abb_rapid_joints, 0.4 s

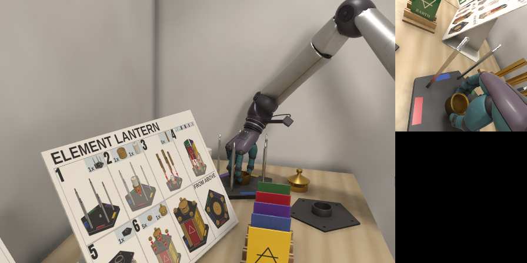R joints 48 55 11 82 34 55 -121, 511 -236 840, 0 0 -100, 54 84 0, 37, tips 16 20 124, 24 72 125, 6 72 125, -10 43 56, -22 42 51. Torso joints 684. Base. Camera 432 821 1255, 20 -94 -26, -98 -21 3
MoveAbsJ [47.6,55.3,11.3,81.9,34.5,54.6,-121.2], vmax, fine, tool0;
g_MoveTo 37.3;
Set_thumb [16.0,19.7,124.1];
Set_index [24.0,72.1,125.5];
Set_middle [6.3,72.0,124.7];
Set_ring [-10.4,43.1,55.5];
Set_little [-21.9,41.7,50.6];
Set_torso [684.5];
Set_base [0.0,0.0,0.0];

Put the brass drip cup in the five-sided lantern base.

MoveAbsJ [47.6,55.5,11.2,81.9,34.4,54.5,-121.3], vmax, fine, tool0;
g_MoveTo 51.9;
Set_thumb [15.7,11.0,124.1];
Set_index [24.0,81.5,125.4];
Set_middle [6.2,80.9,124.6];
Set_ring [-10.5,42.2,57.4];
Set_little [-21.7,40.7,52.6];
